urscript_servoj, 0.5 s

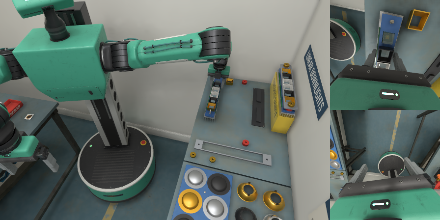R joints 110 11 -90 82 -72 97 -108, 577 38 1115, 0 0 -100, 0 -100 0, 110. L joints 127 56 90 109 -100 -55 -3, -45 708 848, 1 0 -100, 35 94 0, 50. Torso joints 584. Base. Camera 880 430 1633, -69 -2 -72, 3 100 -6
servoj([1.9112, 0.1935, -1.5646, 1.4348, -1.2485, 1.6843, -1.8798]) # right
rq_move(0) # right
servoj([2.2188, 0.9824, 1.5628, 1.9055, -1.7526, -0.9629, -0.0447]) # left
rq_move(139) # left
set_torso([0.584])
set_base([0.000, 0.000, 0.0000])

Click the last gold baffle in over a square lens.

servoj([1.9116, 0.1910, -1.5647, 1.4331, -1.2483, 1.6849, -1.8791]) # right
servoj([2.2019, 0.9495, 1.4448, 1.8425, -1.8269, -1.0444, 0.0448]) # left
set_base([0.000, 0.000, 0.0001])
